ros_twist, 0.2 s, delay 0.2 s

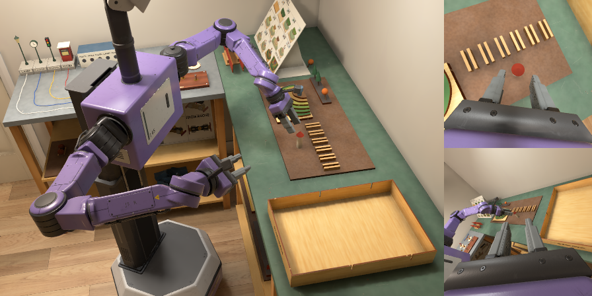R 504 -215 1215, 32 90 -30, 81 -42 -40, 30. L 521 295 958, 54 -4 -84, -7 -100 0, 48. Base. Camera 832 -1015 2053, -32 67 -67, 92 38 -6

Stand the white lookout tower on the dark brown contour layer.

right_twist: {linear: {x: 0.000, y: 0.000, z: 0.000}, angular: {x: 0.00, y: 0.00, z: 0.00}}
right_gripper: {position: 0.030}
left_twist: {linear: {x: 0.054, y: 0.001, z: -0.079}, angular: {x: 0.00, y: 0.00, z: 0.00}}
left_gripper: {position: 0.048}
cmd_vel: {linear: {x: 0.000, y: 0.000}, angular: {z: 0.00}}
